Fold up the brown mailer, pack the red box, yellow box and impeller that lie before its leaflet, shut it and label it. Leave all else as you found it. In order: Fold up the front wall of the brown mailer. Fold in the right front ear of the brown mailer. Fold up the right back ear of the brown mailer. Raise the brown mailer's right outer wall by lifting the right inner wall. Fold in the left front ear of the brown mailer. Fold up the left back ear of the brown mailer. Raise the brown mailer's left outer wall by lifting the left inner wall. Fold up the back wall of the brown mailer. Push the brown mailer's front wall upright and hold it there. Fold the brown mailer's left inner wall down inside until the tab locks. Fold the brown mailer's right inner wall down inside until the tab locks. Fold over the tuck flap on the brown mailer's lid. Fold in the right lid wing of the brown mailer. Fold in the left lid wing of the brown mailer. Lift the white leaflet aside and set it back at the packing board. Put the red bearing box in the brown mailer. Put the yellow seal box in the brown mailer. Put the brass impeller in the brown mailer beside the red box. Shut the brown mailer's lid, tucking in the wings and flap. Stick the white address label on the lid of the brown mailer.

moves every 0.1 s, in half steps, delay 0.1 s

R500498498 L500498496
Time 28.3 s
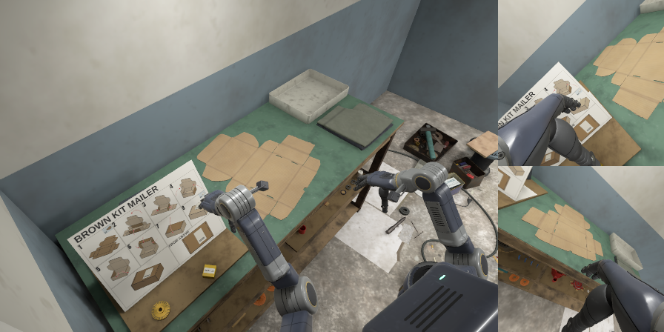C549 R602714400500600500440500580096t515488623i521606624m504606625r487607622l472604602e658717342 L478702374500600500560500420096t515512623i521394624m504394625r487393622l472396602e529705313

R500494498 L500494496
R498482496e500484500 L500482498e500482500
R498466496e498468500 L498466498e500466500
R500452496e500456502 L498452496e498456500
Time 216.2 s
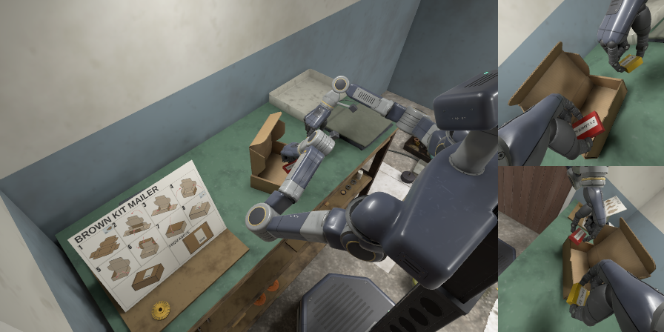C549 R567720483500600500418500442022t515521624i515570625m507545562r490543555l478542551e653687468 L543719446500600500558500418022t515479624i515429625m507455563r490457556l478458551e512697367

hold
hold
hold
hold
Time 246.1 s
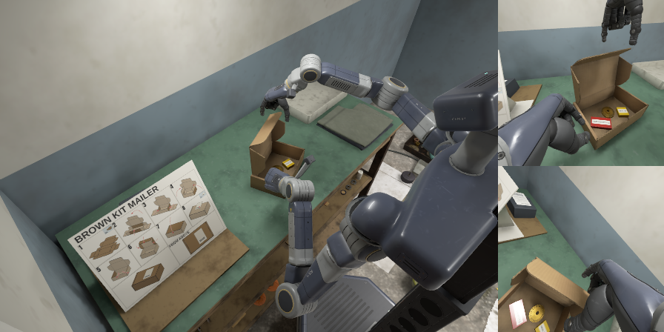C549 R523682473504600498409504541058t515497624i515597626m506544575r490540566l478539560e620654466 L529717423529583548582505443005t515468624i515439625m506457575r490460566l478461559e532724320

Rt500493499i505507499m498524542r498511539l501501526
Rt500492499i505506499m499548544r497541553l497524546
Ri502504499m499558529r496567540l492559539
Ri502503499r499551518l492562517
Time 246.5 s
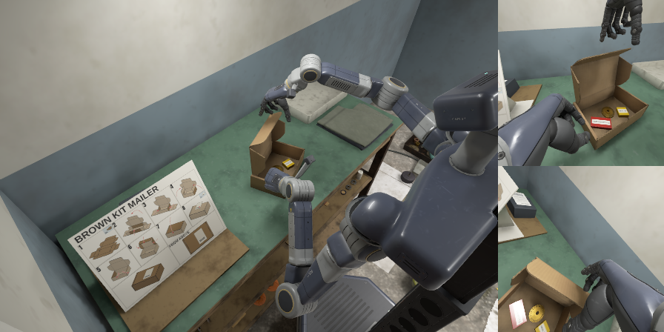C549 R523682473504600498409504541092t515488623i520604625m504586625r487575621l476560606e620654466 L529717423529583548582505443005t515468625i515439625m506457575r490460566l478461559e532724320

Rm500521501r501527502l497540499
Rr501510498l500517494
Rt500504501i500496501m500496500r500500498l500499501 L502502502
R500498500i500496500m500495499r500499498l500499501 L503522516
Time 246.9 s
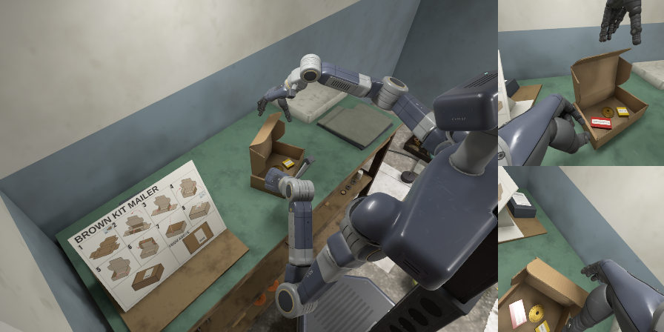C549 R523682473504600498409504541096t515489623i521602625m504605626r488604622l472602604e620654466 L529717423529583548582505443005t515468625i515439625m506457575r490460566l478461559e532724320

R498500502t500508501i500497500m500496500r500497499 L505546532
R490512506500500498500i500501499m500495500r500496500l500498501 L507556538
R484530509498500496500i500503498 L509554534e520512509
R480552509496500492500i500504498 L507544522e516508501
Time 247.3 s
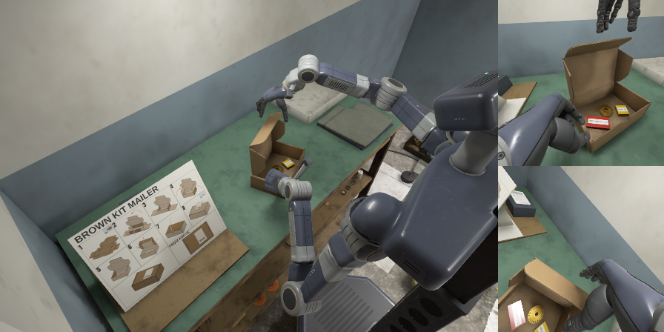C549 R520686474505600498409506541085t515497624i521595627m504598625r488598621l472598606e617655465 L530728430529583548582505443005t515468625i515439625m506457575r490460566l478461559e537727322

R484564507496500490500t500503500i500507498m500501500 L504534508
R506556496496500488500t500508501i500504499m500499500 L502528500
R533540483496500488500t500499500i500504498 L504526500
R555520476496502492500t500497500m500499500 L504518500
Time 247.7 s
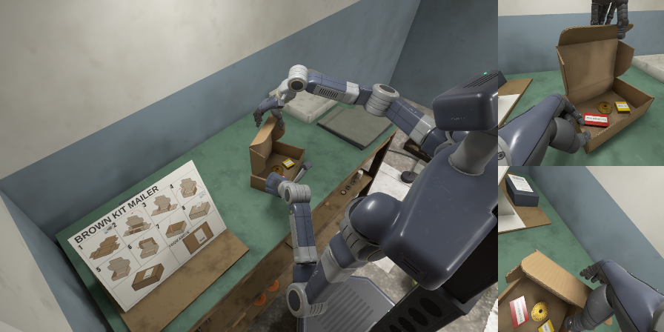C549 R521697473514599494410515541081t515501625i521597627m504597625r488597622l472597606e614660464 L530733432529582549582505443004t518467624i515439625m506457575r490460566l478461559e541728321

R563508474496500494500t500499500i500505499r500498500l500499500 L504516502t496501500
R563510476494500492500t500506500m500499500e541502522 Lt495502500
R559516476494500490500t500510501i500502500m500498500 Lt494502500
R547518480496500490500t500511500i500499500m500496500 L502516502498500498500t494502501
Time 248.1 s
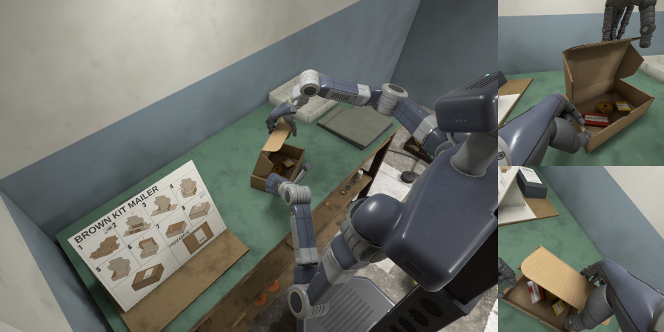C549 R534700467520598492411521541080t515503625i521600626m504598625r488596621l473593608e624662468 L530733432529582549582506443004t519467624i515439625m506457575r490460566l478461559e541729321

R535518485496500492500t500504500i501500500m500498500 Lt493502501
R526518489t500503500i500499500m500496500r500498500l500502499 L502514502t492504501
R520516493498500496500t500502500i500497500m500495500r500496500l499500500 Lt490505501
R518520493r500498500 Lt489505501
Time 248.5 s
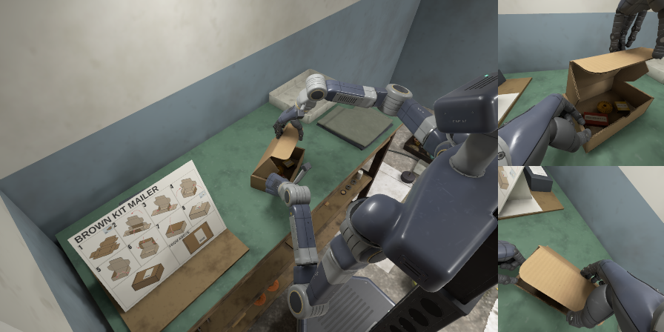C549 R540702465522597491412523540075t515509625i521600626m504598624r488595621l473592608e628663470 L530734432530582549582505443003t519466624i515439625m506457575r490460566l478461559e541729321

R518526493r500498501l499501500 Lt489505501
R516528495496500498500m500493501r500498501 Lt488505500
R510516496t500502499i500497500l500501500 Lt487506500
R510512496502500502500m500495500r500500499 Lt486507500
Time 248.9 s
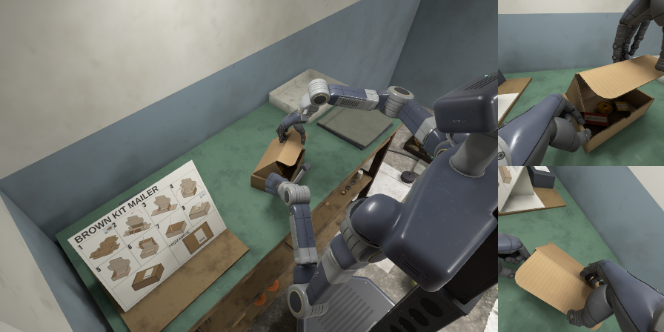C549 R542707464522597490412525540069t515511625i521596626m504594625r488593622l472592608e631667470 L530734432530582549582505443002t519465624i515439625m506457575r490460566l478461559e541729321

R510512496504500504500r500500499 Lt486508500
R508514496504500508500m500496500 Lt485509501
R506514498504502510500r500498500
R506514498505500514500 Lt485510501
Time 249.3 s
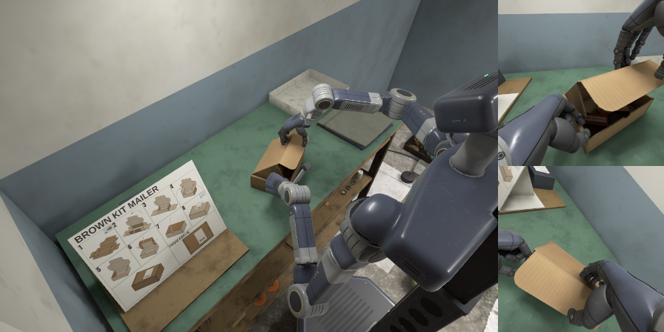C549 R544710463517598493411518541066t515512624i521595626m504592625r488593621l472592608e635670471 L530733432530582549582505443001t517464623i515439625m506457575r490460566l478461559e541729321

R506514498509500518500 Lt484511501
R508516496511500524500r500498500 Lt484512501
R508518496513500531500e556532500 Lt484513501
R506518496515500533500e556540494 Lt484513501
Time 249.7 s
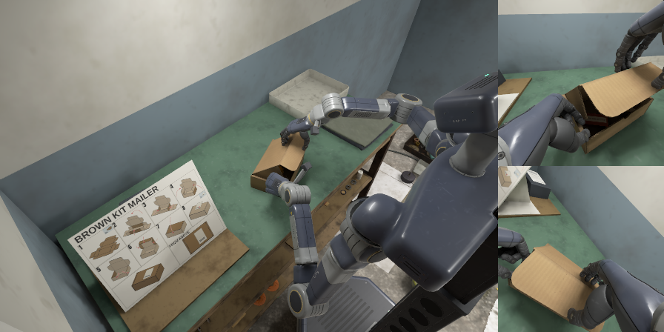C549 R545713463498600501409498542065t515512624i521595626m504591625r488590621l472592608e645676471 L530733432530582549582505443001t517464624i515439625m506457575r490460566l478461559e541729321

R506518496515500533500t500504500i500496500m500495500r500498500l500496501e552550488 Lt483514501
R502520498513500531500e543554484 Lt483515501
R496520500511500526500t500504500i500496500m500495500e537554481
R492520502509500520500t500504500i500497500m500495500r500498500l500498500e523542483 Lt483516500
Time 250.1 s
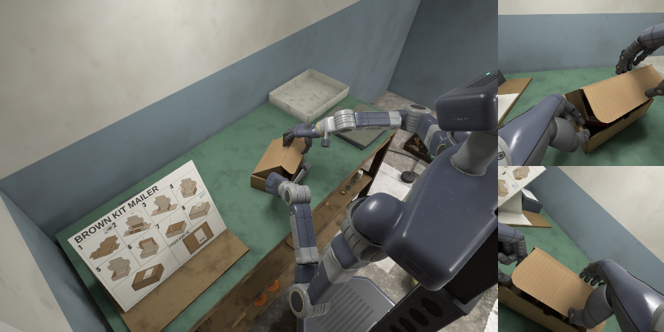C549 R544717464476596511412474540060t515514624i521591626m504588625r488588621l472588609e655687468 L530733432529582550582505443001t516464624i515439625m506457575r490460566l478461559e542729321

R490520504508500512500t500505500l500498500 Lt483517500
R486520505504500506500i500498500 Lt482517500
R484520505t500505500m500496501r500499500l500499500 Lt482518501
R484518507498500496500i500498500l500499500 Lt482518501i500499500
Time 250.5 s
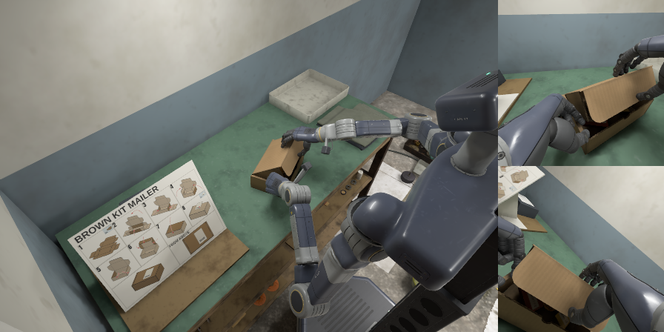C549 R542720465470594514414467539057t515515624i521588626m504586625r488587621l472585609e655692466 L530733432529582550582505443002t516465623i515439625m506457575r490460566l478461559e541729321

R484518505496500494500t500505500r500499500 Lt482519501
R488512504l500499500
Rt501506499r500499500 Lt481520500
R498504500500500498500 Lt481520500
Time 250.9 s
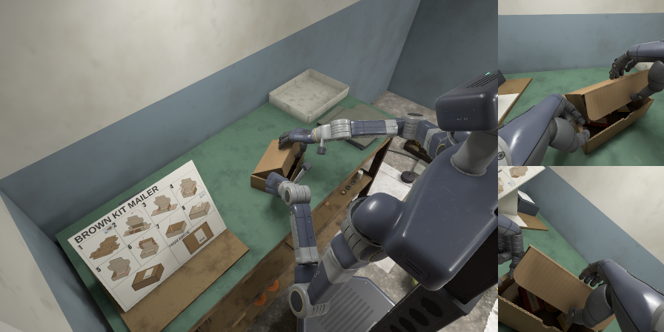C549 R540722465472595513413469539056t515515625i521587626m504585625r488586621l472584609e653691466 L530733432529582550582505443002t516465624i516439625m506457575r490460566l478461559e541729321

Lt481521500
R500506500500500500500
R506516498504500508500 Lt481522500
R514526495509502518500
R518530493511502522500 Lt480522499
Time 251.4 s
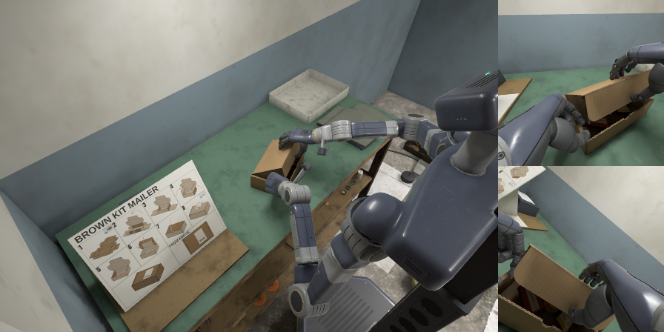C549 R541724465467593515415464538056t515515624i521587626m505585625r488586621l472584609e658697463 L530733433529582550582505443003t516466624i516439625m506457575r490460566l478461559e541729321

R518526491509500518500 Lt481523499
R514516493500500502500t500504500m499495499r500499500
R510506494493500484500e491466526 Lt494506501i500503499m500500499
R508502496489500476500e476444541 Lt499495500i501507498m500500497r500500498l500500498
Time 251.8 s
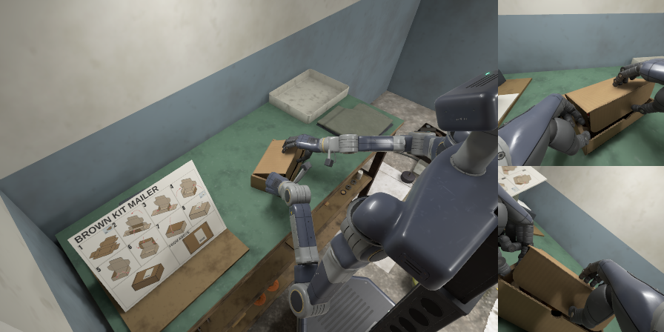C549 R544728464461590518418457537057t515516624i521588626m504587626r488585621l472584609e662701460 L530733433529582550582505443006t516469623i516439625m506457575r490460566l478461559e541729321

R510504494489500474500t500502500m500496500e475446535 L500514496t500490498i502511497r500500497l501500497
R514510493489500474500t500498500i500499500m501499500e477454527 L500496496t498492498m500500497
R518518493487500473500t500496500i500501500m501501500r500501500l500501500 L496476490m500500497r500500497l501499497
R518522491487500473500t500495500i500503500m500502500r500503500l500502500 L493458470t498499500i499499500m500500497r500500497
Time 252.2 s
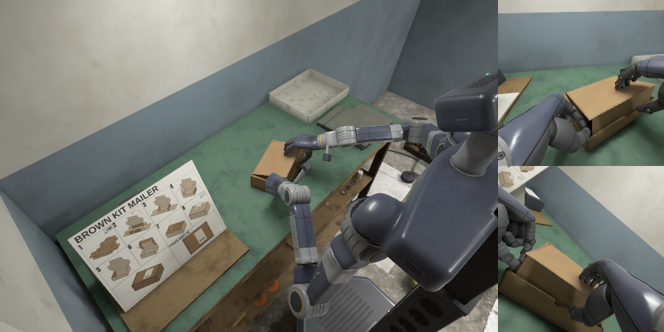C549 R547730462479597510411476540055t515518624i521587626m504588625r488585621l472584609e657691466 L530733431530583548582504443000t517461622i517448623m506457571r490460563l479461557e540728321

R516520491489500476500t500495500i500504500m500502500l500503500 L490452448t498507503i498491503m500500502r500500502l500500503
R512518492495500484500i500502500 L486450435m500501504r500500502e491486464
R506516496496500492500i500498500r500501500 L486454437t499506502i499493502r500501503
Ri500495500 L492474460m500500502r500500502
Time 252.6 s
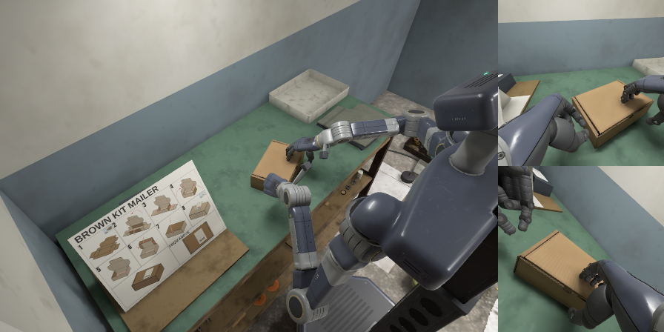C549 R550734461493600504409492541063t515513624i521590626m504592625r488588621l472587609e654688468 L527723421529582549582505443002t515466624i516440626m506457573r490460564l479461559e539726314

R502502498 L499492486
R504480498i500497500
R508458498i500498500 Lr500500501
R512442498t500495500i500500499m500498500l500501500
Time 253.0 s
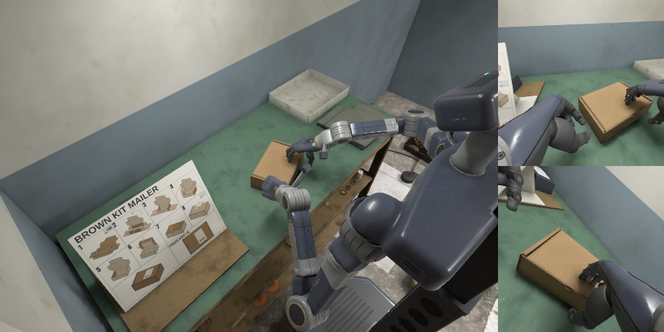C549 R551732461494600503409494541061t515512624i521586626m504590625r488588621l472587609e655687468 L526720417529583548582504443004t515467625i516439626m506457574r490460565l479461559e539726313

R518434497t500494500i500501500m500497500l500502500e508462512
R522428501e512456512
R524430503l500501500e516460511
R516456501i500501500e510476506
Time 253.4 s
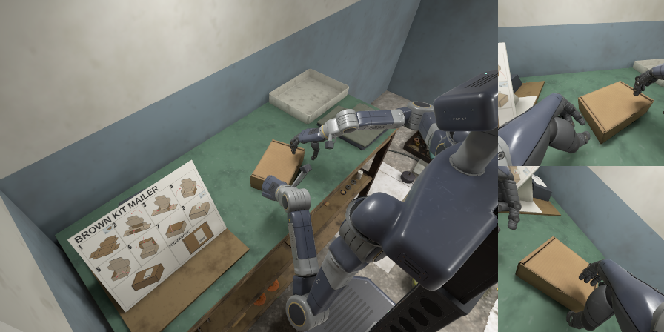C549 R555717461494600503409493541065t515507624i521587626m504588625r488588621l472589609e657678471 L526720417529583548582504443004t515468625i516439626m506457574r490460566l479461559e539726313

R506484498e500494502
hold
hold
hold
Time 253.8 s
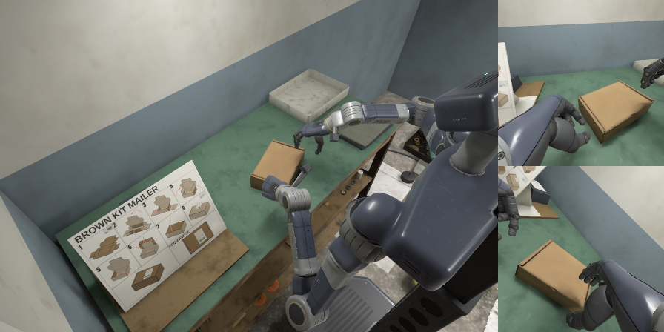C549 R556714461494600503409493541066t515507624i521587626m504588625r488588621l472589609e658678471 L526721417529583548582504443004t515468625i516439626m506457574r490460566l479461559e539726313

hold
R502500500
R502502500
hold
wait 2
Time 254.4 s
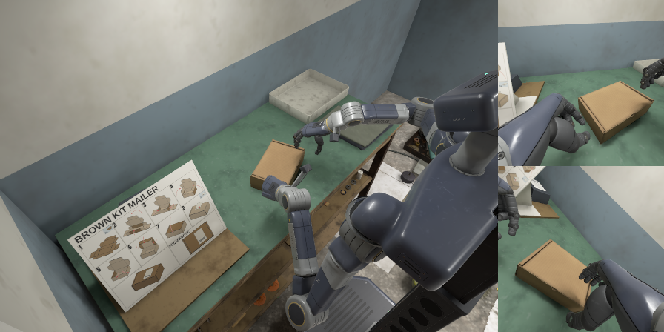C549 R556714461494600503409494541066t515507624i521587626m504588625r488588621l472589609e658678471 L526721417529583548582504443004t515468625i516439626m506457574r490460566l479461559e539726313

R500496498 L502496498
R500488498e498488500 L502488498e498488502
R502476500e498476500 L500478498e500474500
R502466498e500466500 L500466498e500464500
R502458498e498462500 L502458498e496460504
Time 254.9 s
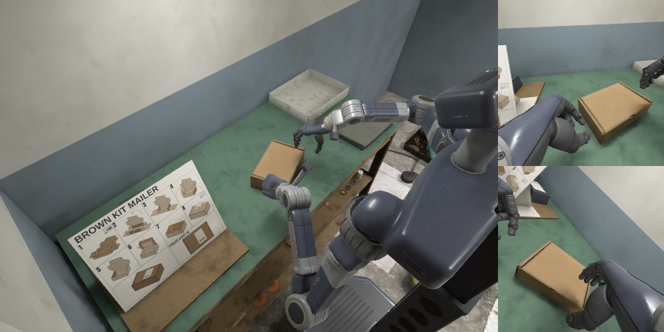C549 R556710461494600503409494541066t515507624i521587626m504588625r488588621l472589609e658673471 L526717417529583548582504443004t515468625i516439626m506457574r490460566l479461559e539721313

R502450498e496456502 L502448498e488456508
R502452498e496458500 L502452498e492458506
R500458498e498462500 L502460500e498460502
R500460498e498462500 L500462498e500460502
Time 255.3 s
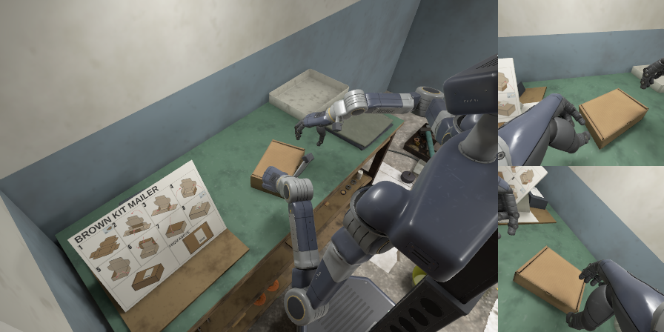C549 R556700461494600503409494541066t515507624i521587626m504588625r488588621l472589609e657664471 L527707417529583548582504443004t515468625i516439626m506457574r490460566l479461559e537712314

R502460498e498460500 L500458498e498460502
R502460498e498462500 L502460498e500460502
R502460498e498462500 L502460498e498460502
R502462498e498462500 L502462498e498460502
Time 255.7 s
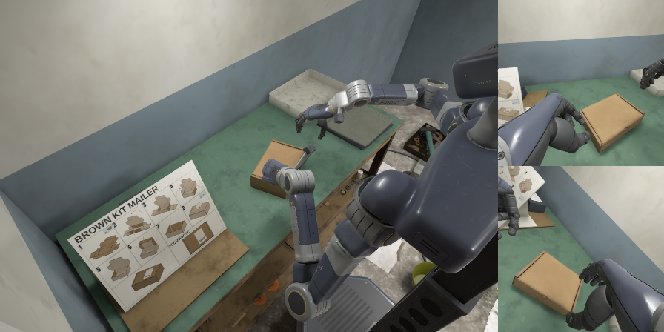C549 R556691461494600503409493541066t515507624i521587626m504588625r488588621l472589609e657655471 L527698417529583548582504443004t515468625i516439626m506457574r490460566l479461559e537703314

R502462498e498462500 L502462498e500462500
R502460500e498462500 L500460498e500460502
R502458500e498460500 L502460498e498460502
R502462498e498462500 L502464498e500462500
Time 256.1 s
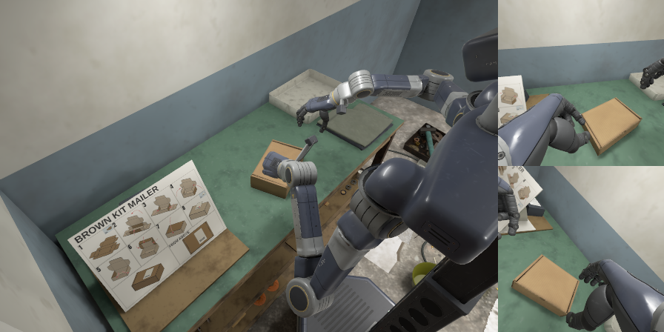C549 R556683461494600503409494541066t515507624i521587626m504588625r488588621l472589609e658646471 L526689417529583548582504443004t515468625i516439626m506457574r490460566l479461559e537695314

R502464498e498464500 L502464498e500462500
R500462498e498464500 L502460498e498460502
R500462498e498462500 L502460498e500460502
R502460498e498460500 L500460498e500460502
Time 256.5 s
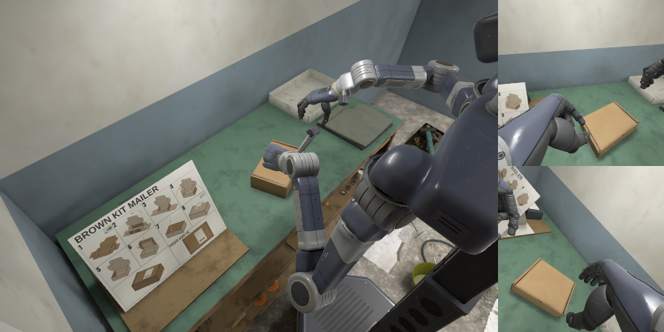C549 R556675461494600503409493541066t515507624i521587626m504588625r488588621l472589609e657638471 L527681417529583548582504443004t515468625i516439626m506457574r490460566l479461559e537686314

R502460498e498462500 L500462498e500460502
R502466498e500464500 L502468498e504462498
R502478498e500472498 L502478498e510468496
R502490498 L502488498e506482498
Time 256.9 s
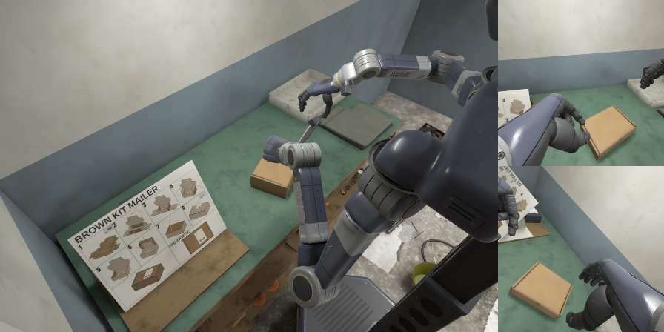C549 R556667461494600503409493541066t515507624i521587626m504588625r488588621l472589609e658631471 L526674417529583548582504443004t515468625i516439626m506457574r490460566l479461559e539679313

hold
L502500498
hold
hold
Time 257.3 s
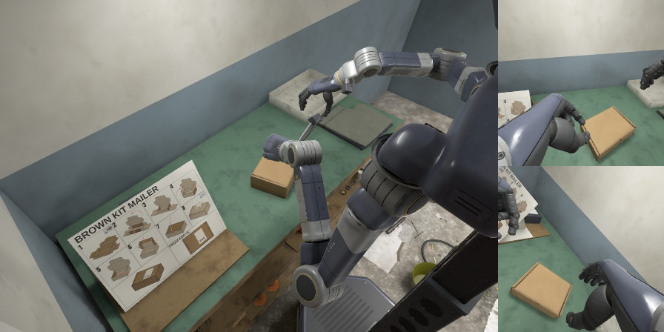C549 R556667461494600503409494541066t515507624i521587626m504588625r488588621l472589609e658630471 L526673417529583548582504443004t515468625i516439626m506457574r490460566l479461559e539678313

hold
B499503497
B497510489
B494519480
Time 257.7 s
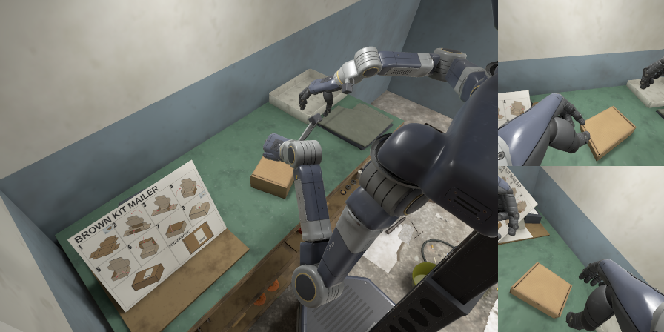C549 R557667461494600503410493542066t515507624i521587626m504588625r488588621l472589609e658630469 L527673418530583548581504442004t515468625i516439626m506457574r490460566l479461559e538678313

L498498492500500500500 B491528471
B489536463
B487543456
B486549450
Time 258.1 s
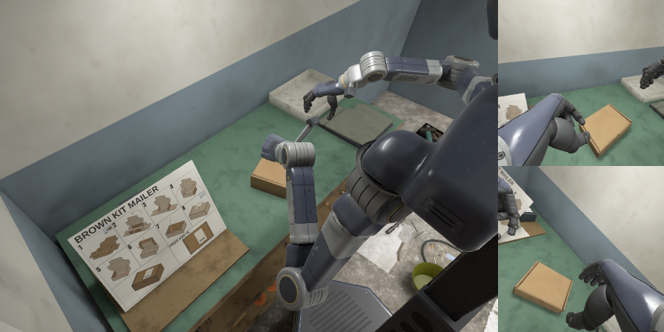C549 R560667454494600503415493552066t515507624i521587626m504588625r488588621l472589609e661630452 L525673415535583544574504433004t515468625i516439626m506457574r490460566l479461559e525678309

B484555444
B484559439
B483562435
B483564433
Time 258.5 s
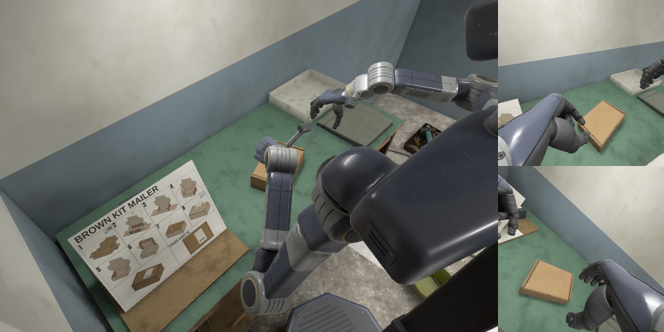C549 R563667444495600504426493567066t515507624i521587626m504588625r488588621l472589609e663630422 L522673411542583537561504421004t515468625i516439626m506457574r490460566l479461559e502678308

B482566433
L498500498 B482565433
R498498498 B483564434
B484561437
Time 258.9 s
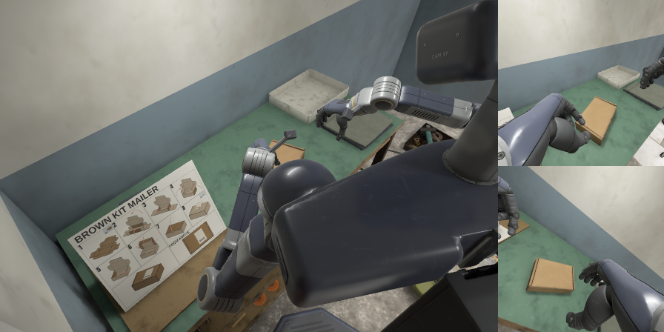C549 R564666430496600505441493580066t515507624i521587626m504588625r488588621l472589609e658630389 L517673407549583528543504410004t515468625i516439626m506457574r490460566l479461559e477678310

B484557442
B485551447
B487545453
B489539459
